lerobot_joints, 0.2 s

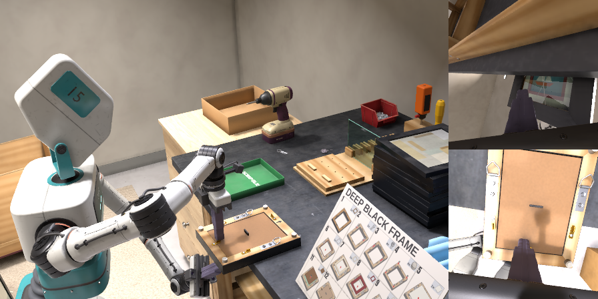R joints 118 24 -106 88 -64 88 -134, 477 -98 966, 0 0 -100, 24 -97 0, 0. L joints 32 8 -82 66 50 65 114, 478 -118 871, 51 -57 65, 16 80 58, 0. Torso joints 270. Base. Camera 357 -1359 1872, 11 89 -45, 98 -16 -8
{"right_j1.pos": 118.5, "right_j2.pos": 23.6, "right_j3.pos": -106.1, "right_j4.pos": 87.6, "right_j5.pos": -64.1, "right_j6.pos": 87.7, "right_j7.pos": -134.2, "right_grip.pos": 0, "left_j1.pos": 32.4, "left_j2.pos": 8.4, "left_j3.pos": -81.7, "left_j4.pos": 65.8, "left_j5.pos": 50.1, "left_j6.pos": 64.7, "left_j7.pos": 114.2, "left_grip.pos": 0, "t1.pos": 269.7, "forward.pos": 0.0, "left.pos": 0.0, "turn_left.pos": 0.0}

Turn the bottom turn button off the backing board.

{"right_j1.pos": 118.6, "right_j2.pos": 26.4, "right_j3.pos": -106.1, "right_j4.pos": 89.7, "right_j5.pos": -64.6, "right_j6.pos": 87.9, "right_j7.pos": -134.7, "right_grip.pos": 0, "left_j1.pos": 32.4, "left_j2.pos": 8.4, "left_j3.pos": -81.7, "left_j4.pos": 65.8, "left_j5.pos": 50.1, "left_j6.pos": 64.7, "left_j7.pos": 114.2, "left_grip.pos": 0, "t1.pos": 269.7, "forward.pos": 0.0, "left.pos": 0.0, "turn_left.pos": 0.0}
